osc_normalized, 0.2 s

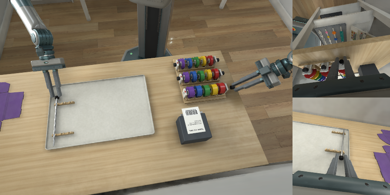R 713 -270 35, 70 33 -64, 43 -90 0, 22. L 415 558 40, 28 -61 -74, 91 42 0, 19. Base. Camera 948 240 786, -42 -11 -90, -29 96 2

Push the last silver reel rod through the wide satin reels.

[0.000, 0.001, -0.031, 0.000, 0.000, 0.000, 0.65, 0.000, 0.000, 0.000, 0.000, 0.000, 0.000, 1.00, 0.000, 0.000, 0.000]
